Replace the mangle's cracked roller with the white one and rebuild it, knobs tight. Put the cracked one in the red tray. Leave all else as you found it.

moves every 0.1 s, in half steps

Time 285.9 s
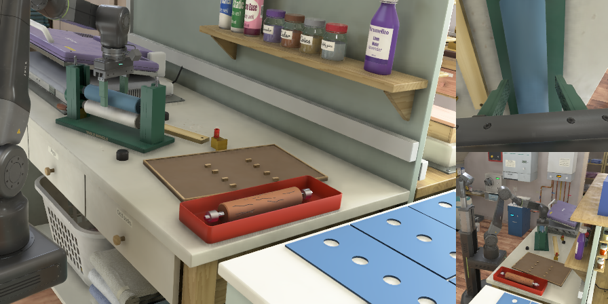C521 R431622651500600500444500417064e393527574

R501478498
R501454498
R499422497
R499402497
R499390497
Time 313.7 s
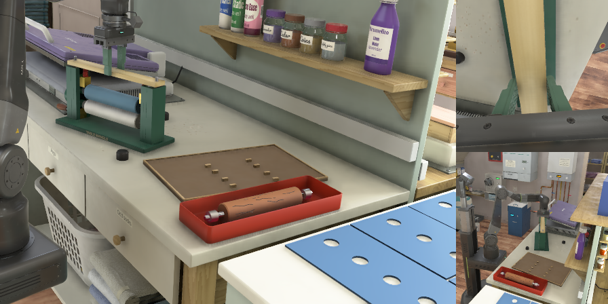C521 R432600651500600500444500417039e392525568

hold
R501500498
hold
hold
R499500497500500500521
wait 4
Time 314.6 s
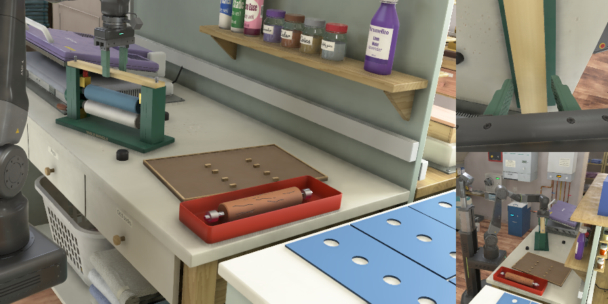C521 R432601651500600500444500417060e392526569

hold
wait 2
R501478498
R502458501
R514440515
R528440536500500500488
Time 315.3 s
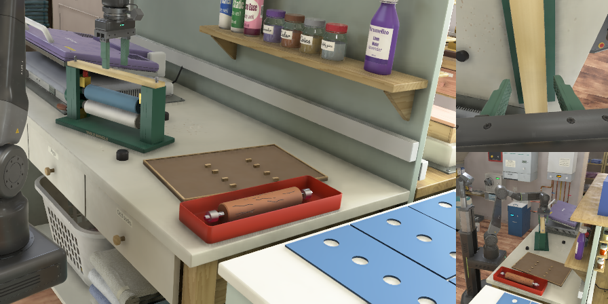C521 R433593652500600500444500417060e392526569

R547470563
R562510581
R567546587
R560564580
R555576570
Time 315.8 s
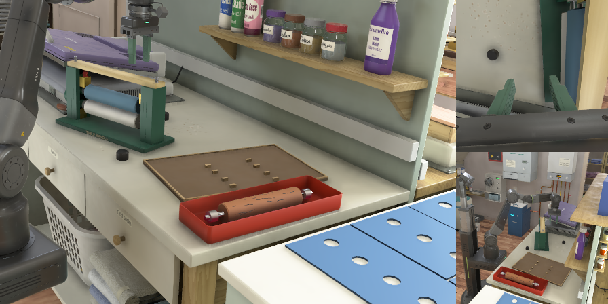C521 R447597672500600500444499417048e402535592

R551584565
R549588562
R547586562
R544588554
R534586545
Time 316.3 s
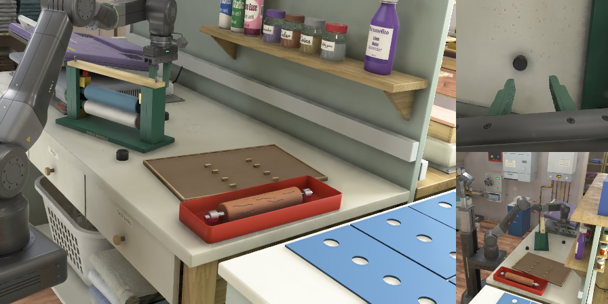C521 R460620689500600500444500417048e412551611

R519570525
R508548509
R501522498
hold
R501498498
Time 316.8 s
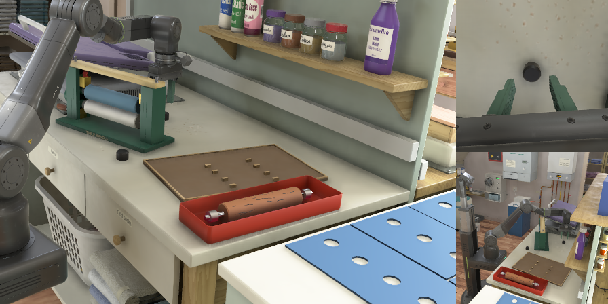C521 R463632693500600500444500417048e414556616

hold
R501502498
R501518498
R501536496
R501546496
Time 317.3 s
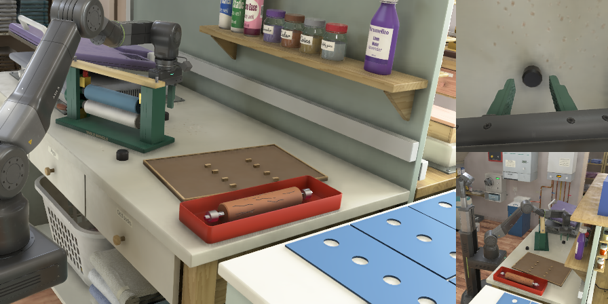C521 R463637693500600500444500417048e415557616

R501542498
R499530497
R499516497
hold
hold
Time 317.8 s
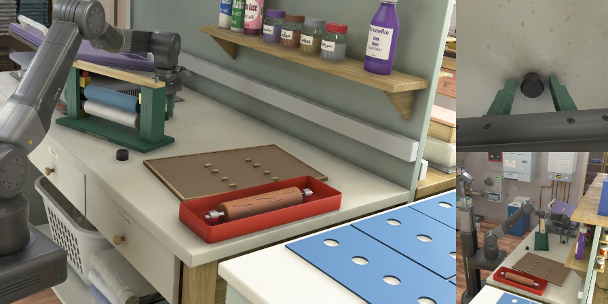C521 R463643693500600500444500417048e415558618

R501498498500500500460
R501498498500500500460
R499498497500500500460
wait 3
R501498496500500500462
hold
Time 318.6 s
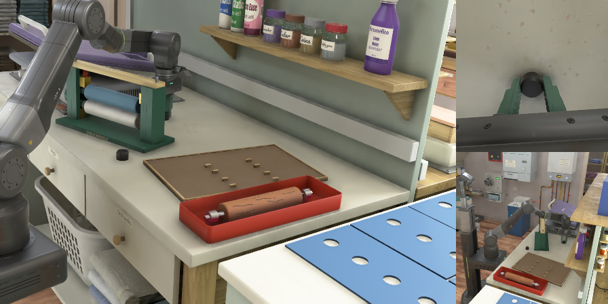C521 R463643693500600500444500417030e415558618

R501498498
hold
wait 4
R499478497
R497452497500498500500
R487420494500490500500
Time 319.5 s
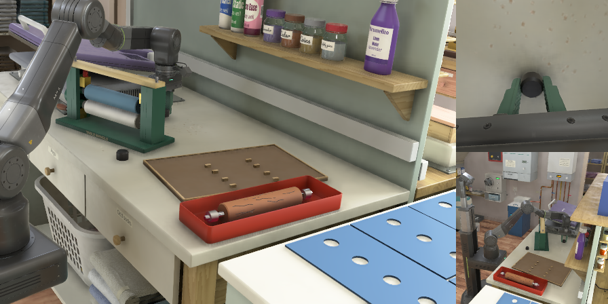C521 R463639693500600500444500417030e415557617

R474400489500478500500
R451394482500458500500
R430402475500440500500
R419408472500430500500
R417410471500428500500
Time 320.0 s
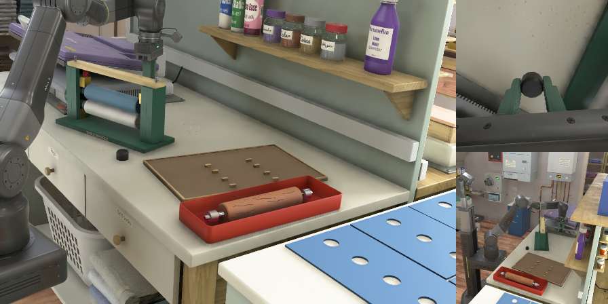C521 R449613688500600500483500401030e405545607

R417410471500428500500
R415412470499426502500
R409418469499422502500
R403428469500420500500
R395444466500416500500
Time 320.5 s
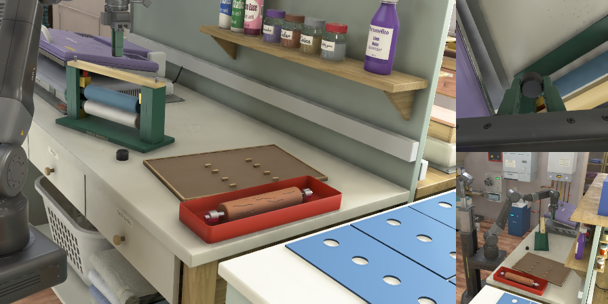C521 R425591681501600500551500414030e393535594

R390460462500412500500
R390478462499414502500
R400496466499422502500
R438520478500450500500
R476536488500480500500
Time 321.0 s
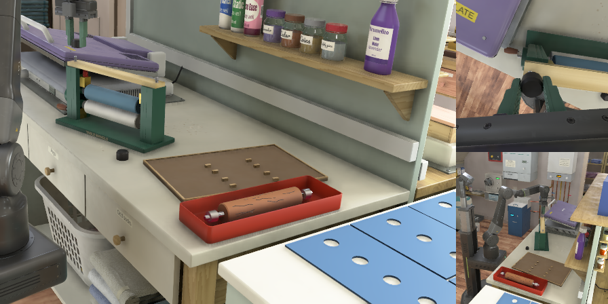C521 R400588673501600500594499467030e384529581

R497532497
R503516499
R501504498
hold
hold
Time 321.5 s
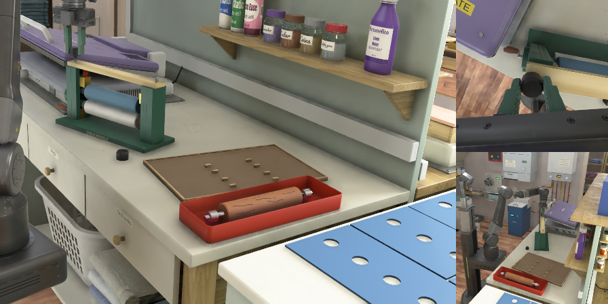C521 R399593673500600500595500468030e384529581

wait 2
R503500497
R503502497
R501506496
R501508496
R501510498
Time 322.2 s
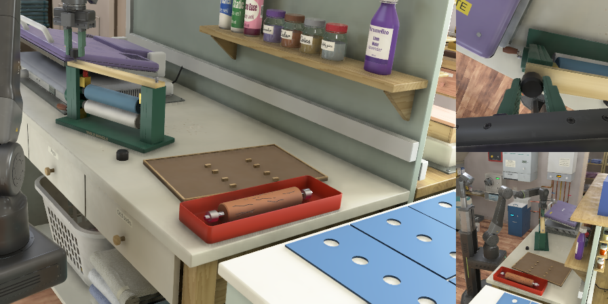C521 R399594673500600500595500468030e384529581

R501510498
R501510498
R501506496
R501502496
hold
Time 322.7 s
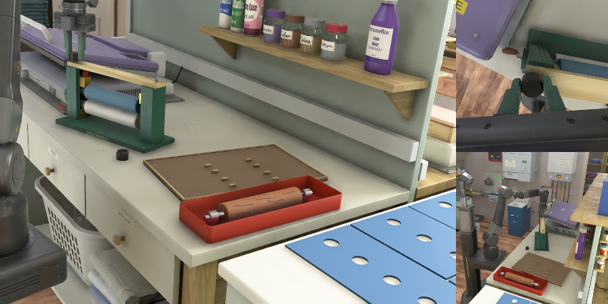C521 R399596673500600500595500468030e384529581

hold
R501500498500546500500
R501500498500592500500
R501500498500612500500
R501500498500614500500
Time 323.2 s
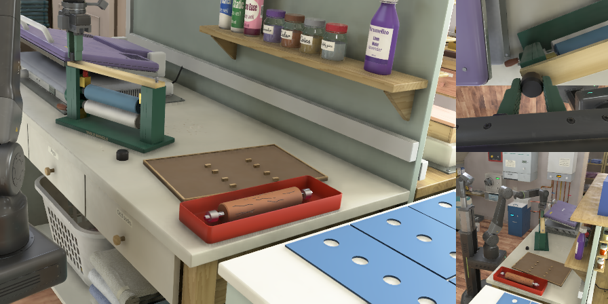C521 R399596673500600500557500418030e384529582

R501500498500614500500
R501500498500614500500
R501500498500614500500
R503500499500614500500
R503500499500614500500
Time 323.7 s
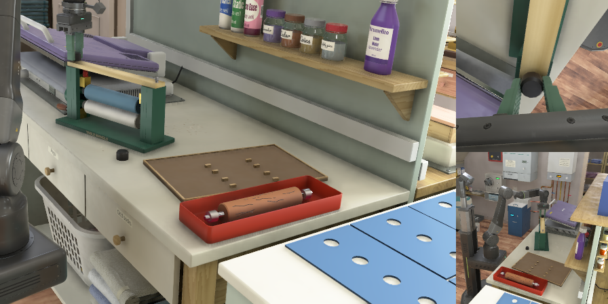C521 R399596673500600500457500410030e384529582

R503500497500614500500
R503500497500614500500
R503500497500614500500
R503500497500614500500
R503500497500614500500
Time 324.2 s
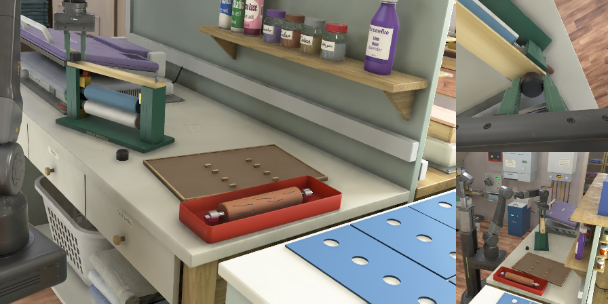C521 R399597673500600500400500492030e384529582

R503500497500614500500
R501500496500614500500
R501500496500612500500
R501500496500612500500
R501500496500614500500
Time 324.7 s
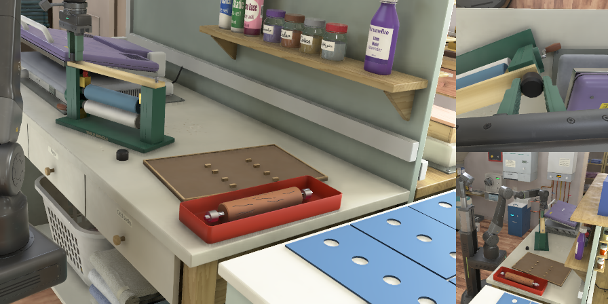C521 R399597673500600500442500582030e384529582

R501500496500614500500
R501500496500614500500
R501500496500614500500
R501500496500614500500
R501500496500606500510
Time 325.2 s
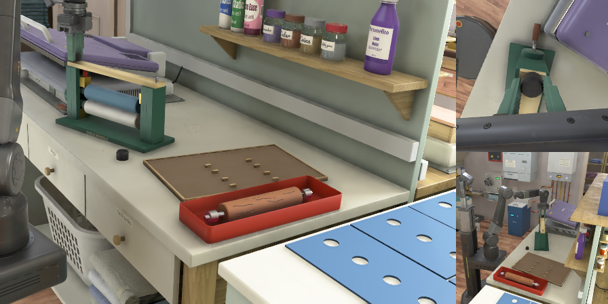C521 R399597673500600500541500591030e384529582

R501500496500568500509
R501500496500526500500
hold
R501498498500492500500
R501498498500454500500
